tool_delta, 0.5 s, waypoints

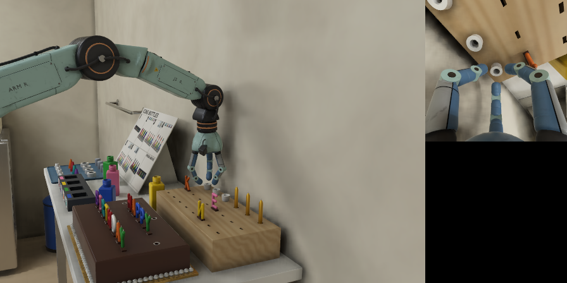R -9 324 1193, 3 100 9, -80 -3 60, 34, tips 0 -25 146, 22 13 147, -22 12 147. Base. Camera 433, 0 17 98, 100 -2 0

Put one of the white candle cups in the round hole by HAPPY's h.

R501499515500500500483t500508500i492496500m508495500 B500500500
